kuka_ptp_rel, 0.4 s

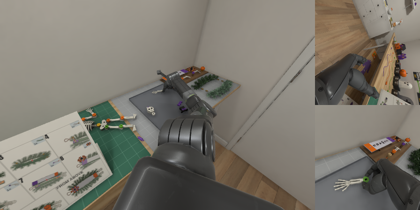R joints -21 57 49 67 38 -56 55, 250 -837 22, 37 0 -93, 1 -100 0, 7, tips 15 29 124, 16 59 125, 7 44 66, -10 40 58, -21 40 53. L joints -19 33 38 111 21 -44 137, 403 608 103, 100 0 -6, 3 -82 57, 96, tips 15 12 123, 21 -106 124, 4 -106 125, -13 -107 122, -28 -104 102. Torso joints 318. Base. Head -69 41. Camera 30 -80 555, 25 -70 -66, -93 -36 2

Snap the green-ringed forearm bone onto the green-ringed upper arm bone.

R: PTP_REL {A1 -1.05, A2 2.44, A3 3.04, A4 4.07, A5 3.31, A6 -5.13, A7 -2.81}
R: GRIP(0.0)
R: SET_middle({middle_x 0.1, middle_y 0.1, middle_z -2.3})
R: SET_ring({ring_x 0.1, ring_y 0.6, ring_z -1.3})
R: SET_little({little_x -0.5, little_y 1.0, little_z -1.7})
